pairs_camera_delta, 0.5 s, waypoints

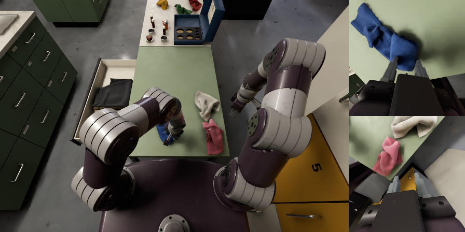R 315 -22 815, 0 49 87, 64 -67 38, 41. L -19 110 914, -15 38 91, 78 62 -12, 47. Base. Head 0 60. Camera 1025, 0 -50 -87

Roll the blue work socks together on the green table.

R: position x=+0 y=+0 z=+0 | L: position x=+8 y=+17 z=+26 rotation rx=+0.0 ry=+0.3 rz=-0.2 grip=-7 | base forward=+0 left=+0 turn_left=+0.0
